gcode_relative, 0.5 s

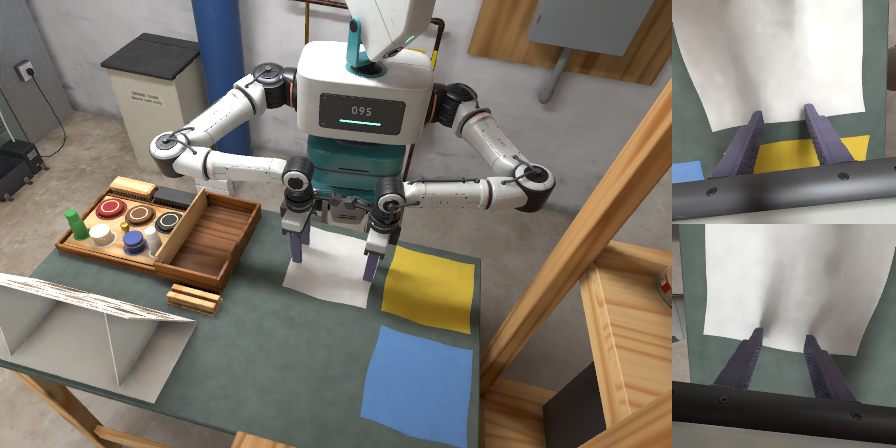R 336 -116 28, 0 3 -100, 98 -18 0, 54. L 370 70 28, -1 -3 -100, -98 18 0, 54. Base. Camera 1053 -19 898, -69 -1 -73, -9 99 7

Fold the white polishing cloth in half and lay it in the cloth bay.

T1 G91 G1 X0.4 Y-0.6 Z-11.2
T2 G91 G1 X-0.1 Y0.1 Z-12.2
